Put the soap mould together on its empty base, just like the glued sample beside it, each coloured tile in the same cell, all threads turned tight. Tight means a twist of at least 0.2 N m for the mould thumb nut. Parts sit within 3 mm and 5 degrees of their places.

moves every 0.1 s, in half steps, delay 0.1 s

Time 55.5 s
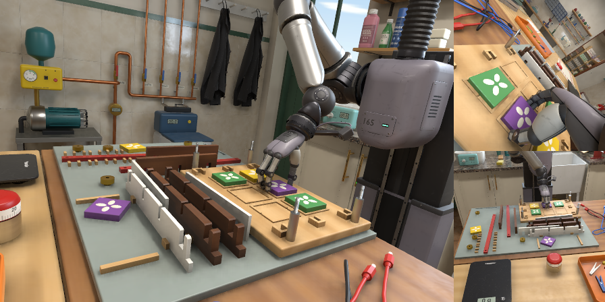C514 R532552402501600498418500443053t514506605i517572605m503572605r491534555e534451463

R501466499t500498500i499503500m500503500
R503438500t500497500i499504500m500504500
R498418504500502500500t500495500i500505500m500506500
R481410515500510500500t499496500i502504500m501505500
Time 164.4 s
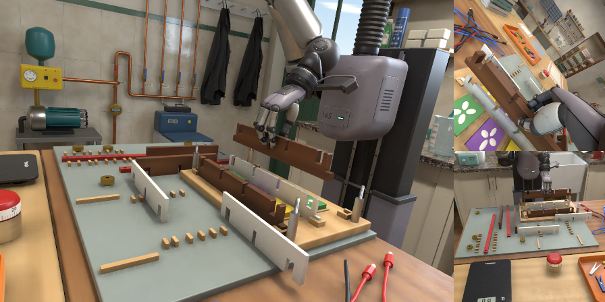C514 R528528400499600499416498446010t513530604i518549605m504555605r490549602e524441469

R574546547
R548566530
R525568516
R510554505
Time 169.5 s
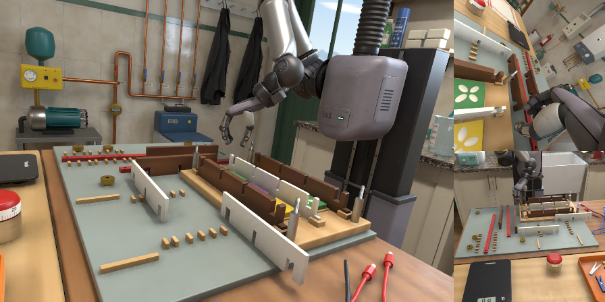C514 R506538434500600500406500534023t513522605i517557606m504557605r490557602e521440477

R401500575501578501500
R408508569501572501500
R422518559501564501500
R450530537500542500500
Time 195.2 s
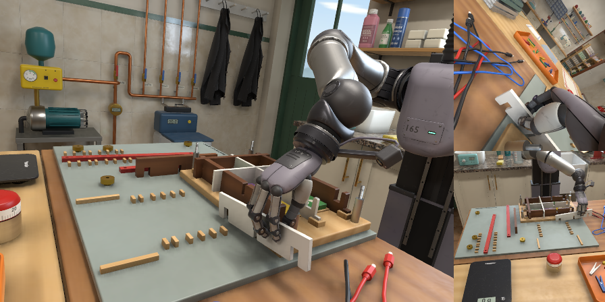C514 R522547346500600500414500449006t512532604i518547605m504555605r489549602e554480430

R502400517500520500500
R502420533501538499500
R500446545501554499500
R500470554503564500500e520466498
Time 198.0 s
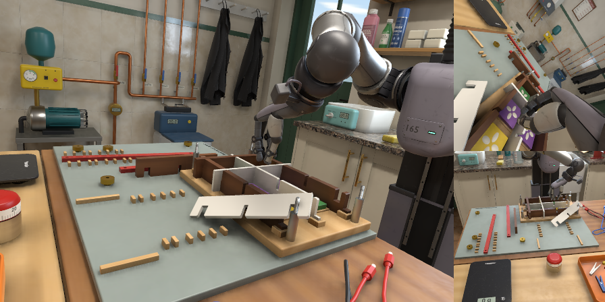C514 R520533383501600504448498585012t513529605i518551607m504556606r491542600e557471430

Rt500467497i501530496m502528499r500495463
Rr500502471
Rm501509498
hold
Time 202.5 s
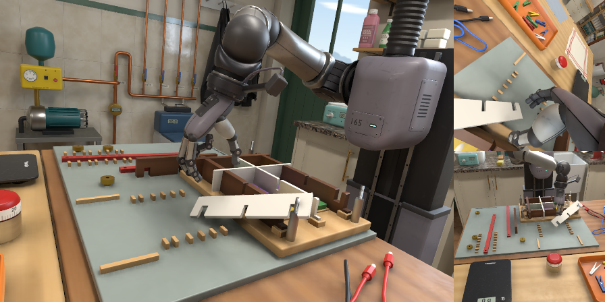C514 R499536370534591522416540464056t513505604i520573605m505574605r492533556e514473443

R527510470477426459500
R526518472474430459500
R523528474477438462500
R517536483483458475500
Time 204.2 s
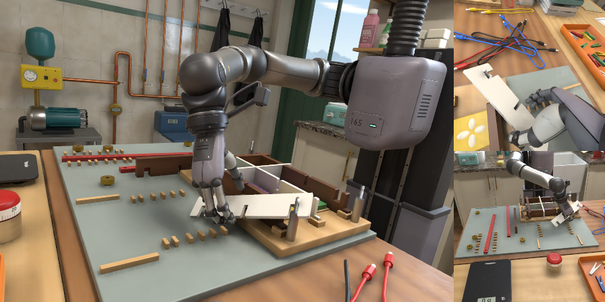C514 R507548365549581532474548416056t513505604i520573605m505574605r492533556e510492442

hold
hold
hold
Rt500505500i500494500m500496500
Rt500511500m500489500
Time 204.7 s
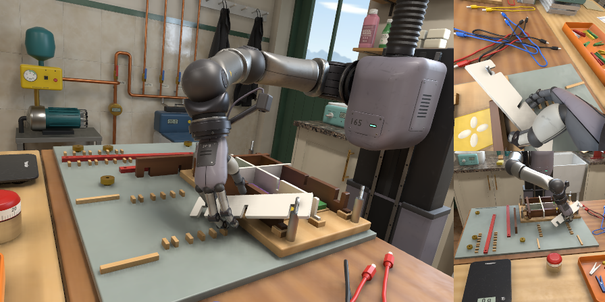C514 R508550366548581532474548416056t513505604i520573605m505574605r492533556e510493443

Rt500506500i500494500
Rt500505500i500495500m500495500
Ri500499500
Rt500511499i499496500m500496499r500500498
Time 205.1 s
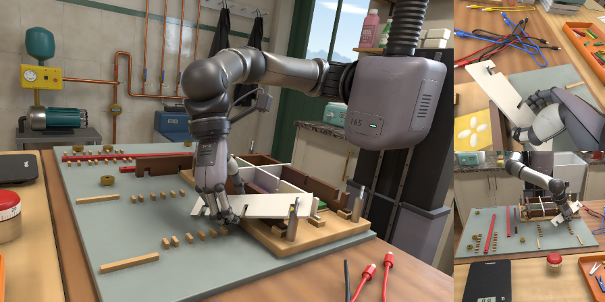C514 R508550366548581532474548416042t513511604i520566605m505566606r492533556e510493443

Rt501518497i499493499m500492498
Rt501520496i499491499m500491497r500500497
Rt501520496i499489499m499489497
R503492500r500500498
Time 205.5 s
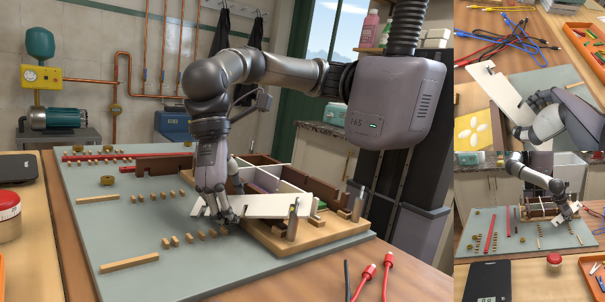C514 R508550366548581532474548416039t513514604i520566605m506565605r492533553e510493443

R504486502r500500498
R504480502t502520496r500500498
R504476502
R504468502r500500498
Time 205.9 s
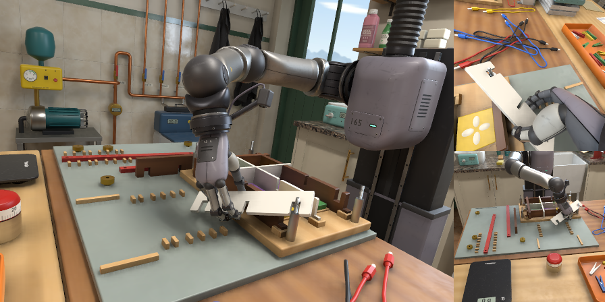C514 R508547366549581532474549416039t513514604i520565606m505565605r492533551e510492444

R503460500
R503460500
R503464500r500501498
R503476500
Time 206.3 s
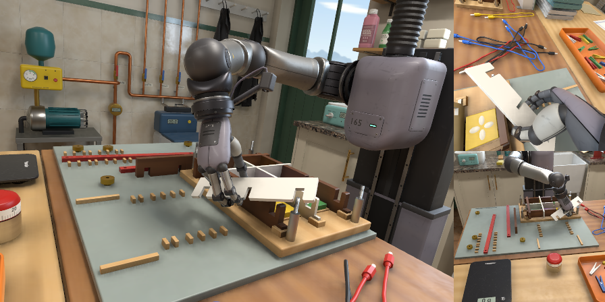C514 R508541366548581532474548416039t513514604i520565606m505565605r492533549e510489444

hold
hold
Rt501521496r499501499
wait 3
R503482500
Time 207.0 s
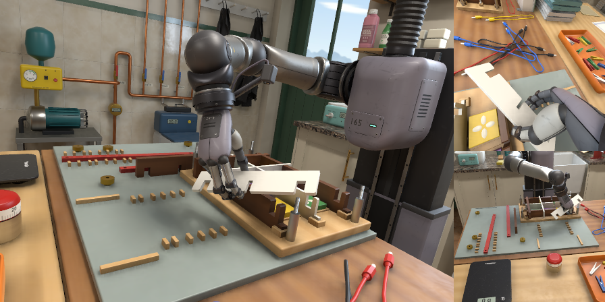C514 R508539366548581532474548416039t513514605i520565606m505565605r491535547e510488444

R501462501
R498432510500502503500
R492414524500506506500
R477424555498512515500
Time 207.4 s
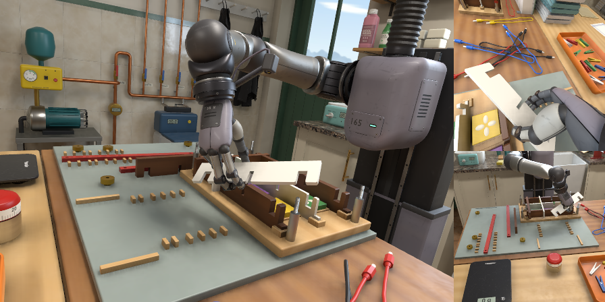C514 R508534366548581532474548417039t513514605i520565606m505565605r491535547e510485445

R461448586496516522500e482450602
R450474609494520527500
R445488616493522528500
R447494615491524526500
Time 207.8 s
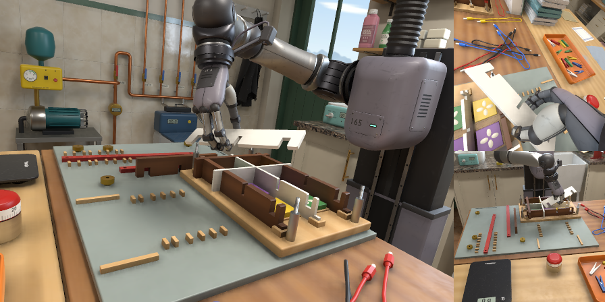C514 R501523379541588526461542418039t513514605i520565606m505565605r491535547e507477461

R451496608493524525500
R464498586493518519500
R475498560496512514500t500520496r500501500
R488498529498506507500
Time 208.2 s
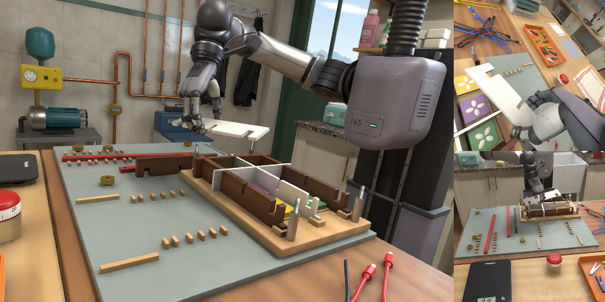C514 R492523398530594516444531423039t513514605i520565606m505565605r491535547e507475483

R495498510
hold
hold
hold
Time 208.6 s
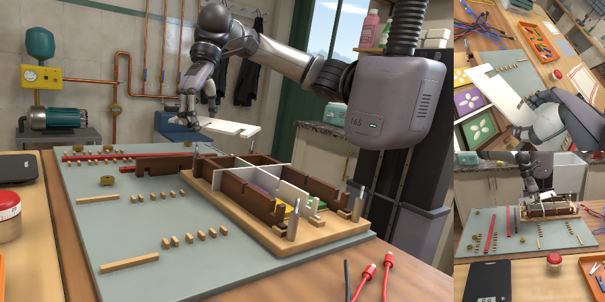C514 R490523402527595514441528425039t512514605i520565606m505565605r491536547e508475487

hold
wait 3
B496505500
B490514500
B483523500
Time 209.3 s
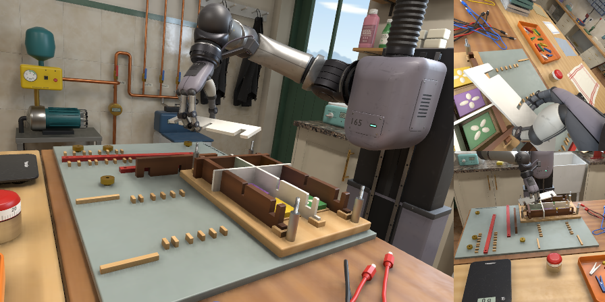C514 R490524402528595514441529425039t512514605i520565606m505565605r491536547e509475487

B477532500
B471540501
B467546501
B464550500
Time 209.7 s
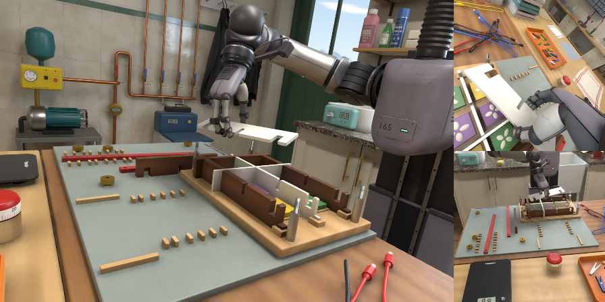C514 R508523395527595514441528425039t512514605i520565606m505565605r491536547e524475481

B462552500
B461552500
B462551501
B465548501
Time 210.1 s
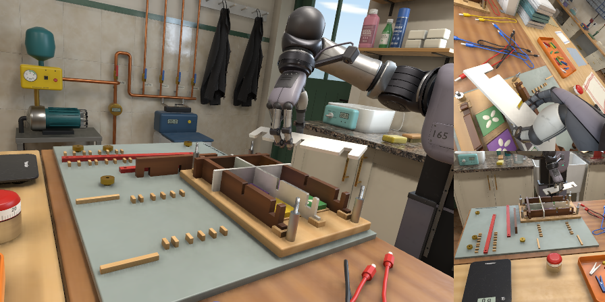C514 R535523385527595514441528425039t512514605i520565606m505565605r491536547e549475471

B469543500
B474537500
B479529500
B485520500
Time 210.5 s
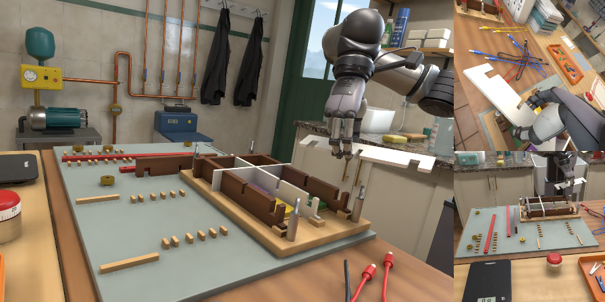C514 R556523377527595515441528424039t512514605i520565606m505565605r491536547e571475463

B493510500
Rt502520496i499490498m501490498
hold
hold
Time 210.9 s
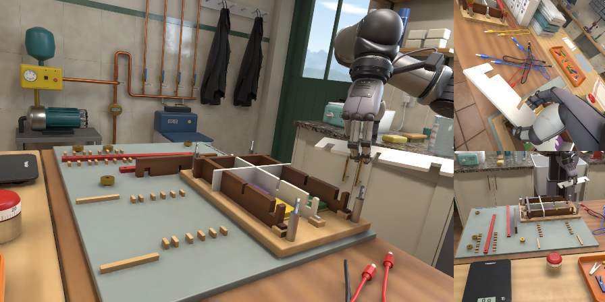C514 R560523375527595514441528424039t512514605i519565605m505565605r491536547e577475460

hold
hold
hold
hold
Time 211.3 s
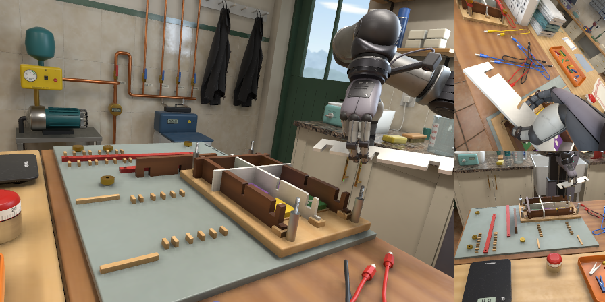C514 R559523375527595514441528424039t512514605i519565605m506565605r491536547e577475460

R497500511500502503500
R490504525497506505500
R477508550494512511500
R466514573492518515500
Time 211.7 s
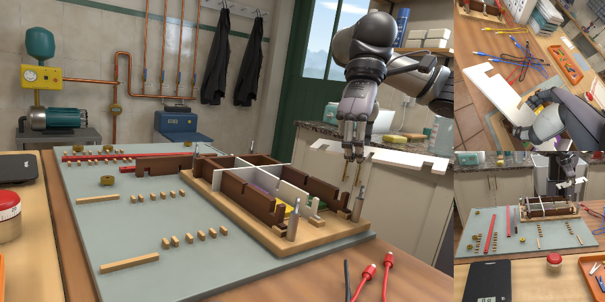C514 R558524378526596513439526426039t512514605i519565605m506565605r491536547e578476462

R458516591490522519500
R455520599489522521500t503520496m499490498
R453520601487524522500
R453524601489524521500
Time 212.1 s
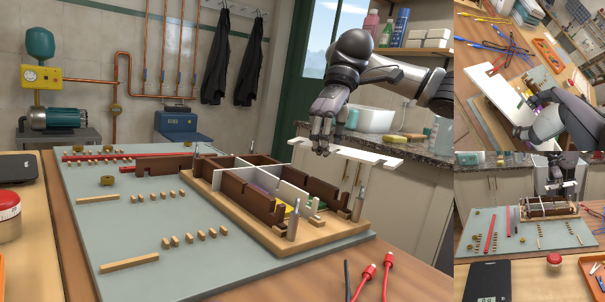C514 R549527394515599504427514433039t513514605i519565605m506565606r491536547e582480478

R457530592489522518500
R465538577491518514500
R477542550494512508500
R490538522
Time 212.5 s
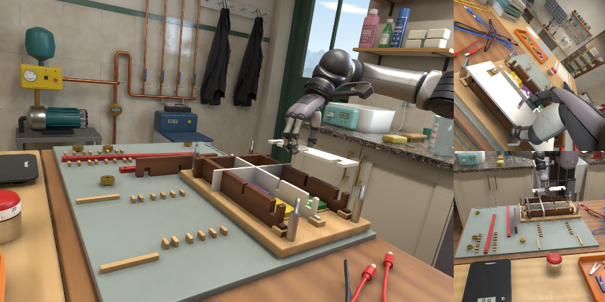C514 R541533410505600495418501443039t513513605i519565605m505565606r491536547e590489492

R498524504
hold
hold
hold
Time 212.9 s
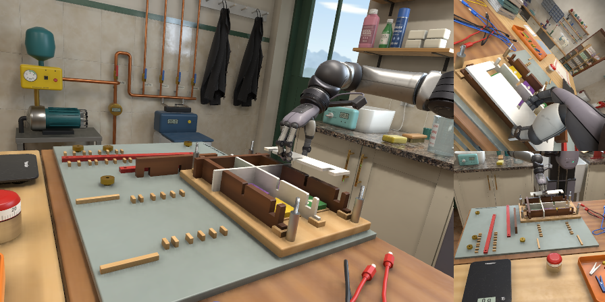C514 R540537411504600495417500444039t513513605i519565605m505565606r491536547e592491494

hold
hold
Rt500520496i500490498
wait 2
R503506497501500501500
R503514497503498503500
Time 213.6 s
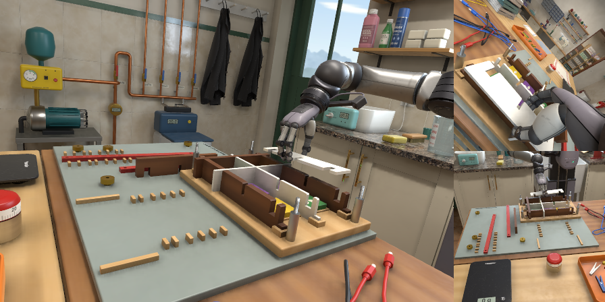C514 R540537411504600495417500444039t512514605i520565605m505565606r491536547e592491494

R503522497504498504500
R501524499
R501520499503500503500
R501514499
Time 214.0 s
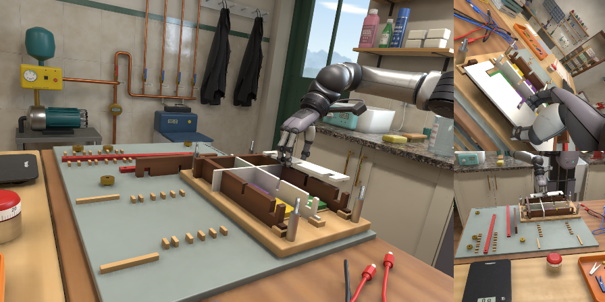C514 R540541411502600497418500443039t512514605i520565605m505565606r491536547e591491494

R501508499
hold
hold
hold
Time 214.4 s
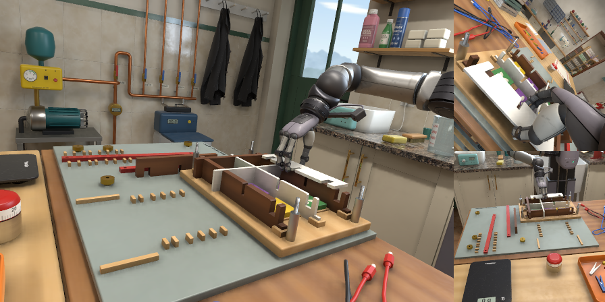C514 R540543411501600497418499443039t512514605i520565605m505565606r491536547e591492494

Rt501510499i500495500m500495499
Rt500499500i500499500m500499500
Rt500499500i500501500m500502500
Rt500498500i500503500m500503500
Rt500497500i500504500m500504500
Rt500493500i500508500m500507500r500499502
Ri500506500r500498505
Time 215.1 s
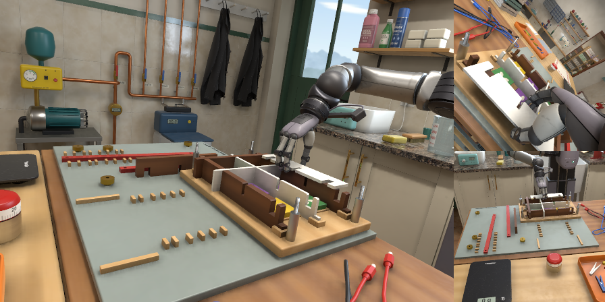C514 R540543411501600497418499443046t512510605i520569605m505569606r491536547e591492494

Rt500496500r500498506
Rr500499505
Rr500500504
hold
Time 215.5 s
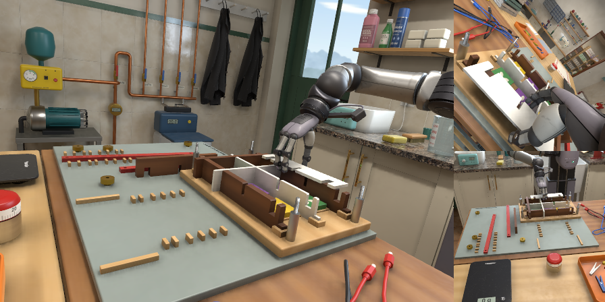C514 R540543411501600497418499443057t512505605i521574605m505574606r491534553e591492494

hold
R501494499
R501486499i499500500
R501468499
R503450497
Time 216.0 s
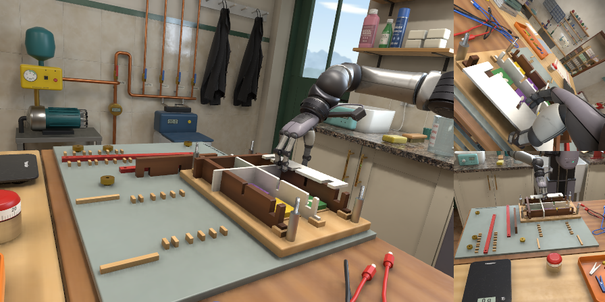C514 R540542411501600497418499443057t512504605i520574605m505574606r491534555e591491494

R503440497
R501444499
R501458499
hold
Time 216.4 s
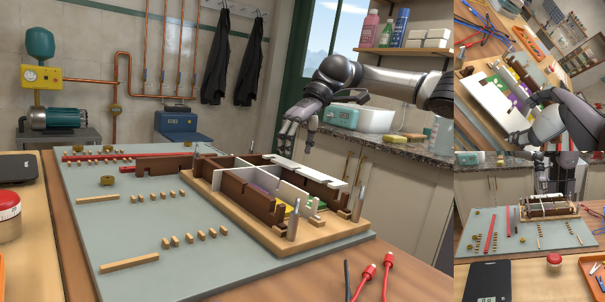C514 R541533411501600497418499443057t512504605i520574605m505574606r491534555e592490494

hold
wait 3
Ri500501500m500500499
Rt500497500i500505501m500503500r500498505
Rt500491500i499510500m499508500r500500521
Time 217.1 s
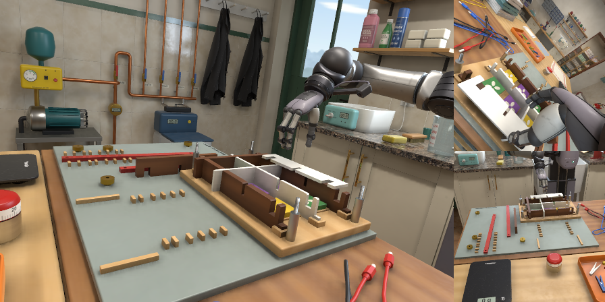C514 R540530411501600497418499443057t512504605i520574605m505574605r491534555e592489494

Rt500487499i498510499m498513500r498523542
Rt500488498i498510498m498513499r498546542
Rr499554524
Rr500533506
